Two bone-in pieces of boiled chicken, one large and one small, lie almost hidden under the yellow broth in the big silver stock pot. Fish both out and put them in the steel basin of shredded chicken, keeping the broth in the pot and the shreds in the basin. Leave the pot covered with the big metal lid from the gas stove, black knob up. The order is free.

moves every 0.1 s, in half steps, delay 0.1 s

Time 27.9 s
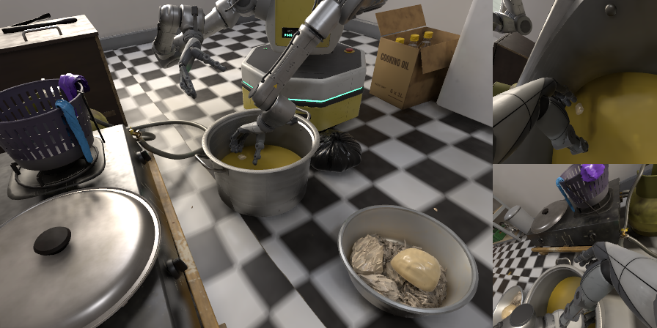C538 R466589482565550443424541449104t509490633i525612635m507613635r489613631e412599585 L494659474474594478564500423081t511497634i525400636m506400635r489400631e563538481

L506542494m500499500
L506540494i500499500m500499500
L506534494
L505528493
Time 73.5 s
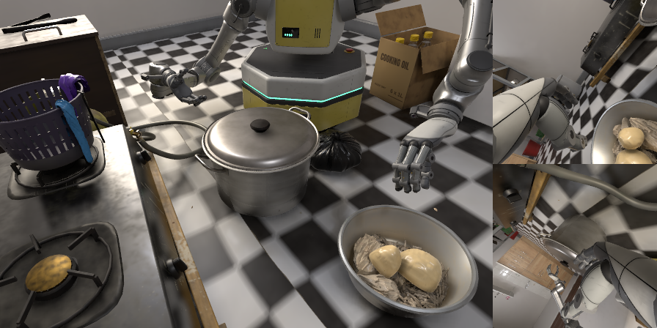C538 R446605511561448441538585464091t510499634i525607635m507604635r489609632e446634623 L585610377490585448581537546066t512490634i525408636m506408635r488408631e639525476

Ri500497500r500498500
Ri500497500r500497500
Rr500497500
Rr500497500
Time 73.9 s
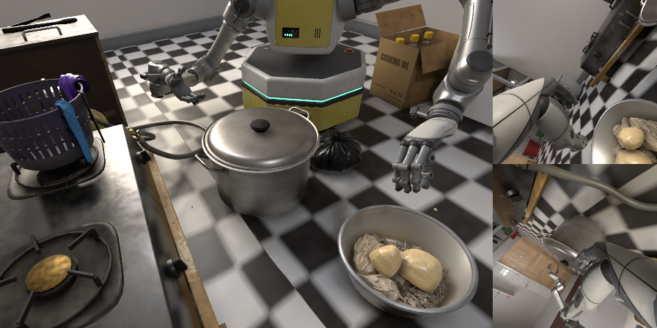C538 R446604512561447441538585463090t510498634i525604635m507604635r489607632e446634623 L585610377490585448581537546066t512490634i525408636m506408635r488408631e639525476

hold
L499498503
hold
hold
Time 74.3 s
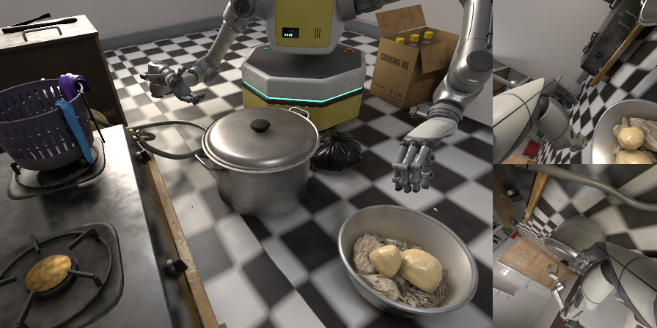C538 R446604512561447441538585463089t510498634i525603635m507604635r489604631e446634623 L585610377490585448581537546066t512490634i525408636m506408635r488408631e639525476

hold
hold
hold
hold
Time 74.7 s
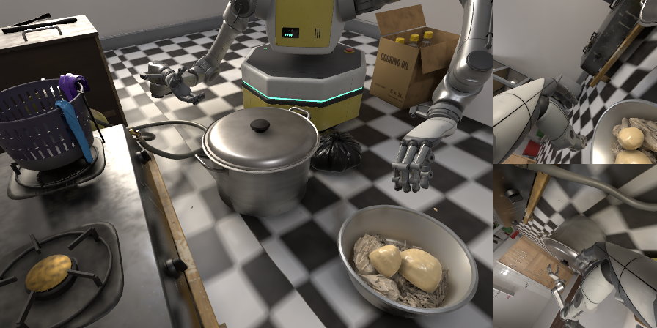C538 R446604512561447441538585463089t510498634i525603635m507604635r489604631e446634623 L585610377490585448581537546066t512490634i525408636m506408635r488408631e639525476

hold
hold
hold
